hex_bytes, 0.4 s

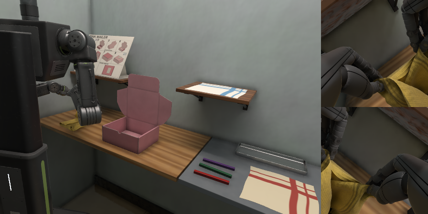R -424 401 1274, 2 90 44, 35 -42 84, 0, tips 14 39 102, 19 46 107, 4 42 106, -11 39 102, -23 40 92. L -509 401 1324, 37 90 24, -55 42 -72, 0, tips 13 -32 104, 18 -43 106, 4 -41 106, -11 -38 103, -23 -40 92. Base. Camera 528, 2 29 96, 100 -7 0

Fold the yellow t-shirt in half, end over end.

800800800800800800FFF800800800800800800800800800800800800800800800800800800800800800FFF800800800800800800800800800800800800800800800800800800
